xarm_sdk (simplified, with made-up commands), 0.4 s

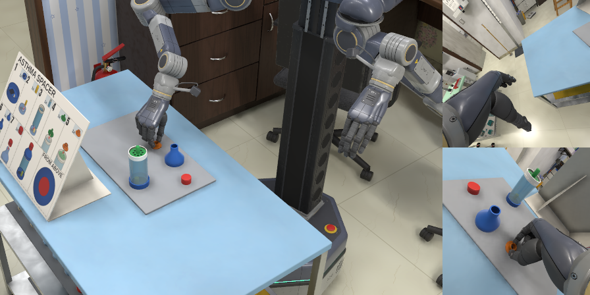R 489 -189 25, 0 0 -100, 100 9 0, 6, tips 15 31 124, 16 60 125, 7 44 73, -10 40 64, -21 40 58. L 394 393 275, 0 0 -100, -100 0 0, 96, tips 15 12 123, 21 -106 124, 4 -106 125, -13 -107 122, -28 -104 102. Base. Camera 1625 888 1251, -63 -46 -62, -61 79 4
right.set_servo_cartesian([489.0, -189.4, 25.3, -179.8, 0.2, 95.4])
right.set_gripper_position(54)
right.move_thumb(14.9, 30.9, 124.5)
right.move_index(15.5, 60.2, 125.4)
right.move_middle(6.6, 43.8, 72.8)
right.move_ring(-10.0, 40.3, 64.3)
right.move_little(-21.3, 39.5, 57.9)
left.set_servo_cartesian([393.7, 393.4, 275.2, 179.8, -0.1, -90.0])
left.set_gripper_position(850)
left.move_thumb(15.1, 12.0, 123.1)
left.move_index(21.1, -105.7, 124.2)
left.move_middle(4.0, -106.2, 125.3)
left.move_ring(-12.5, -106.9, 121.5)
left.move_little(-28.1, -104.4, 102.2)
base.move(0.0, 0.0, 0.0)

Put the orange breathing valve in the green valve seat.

right.set_servo_cartesian([504.1, -181.9, 70.6, -179.8, 0.1, 98.7])
right.set_gripper_position(0)
right.move_thumb(15.8, 41.5, 121.9)
right.move_index(16.7, 50.0, 122.4)
right.move_middle(6.6, 43.8, 68.6)
right.move_ring(-9.9, 40.2, 60.4)
right.move_little(-20.3, 40.6, 54.7)
left.set_servo_cartesian([393.6, 393.2, 275.4, 179.8, -0.2, -90.0])
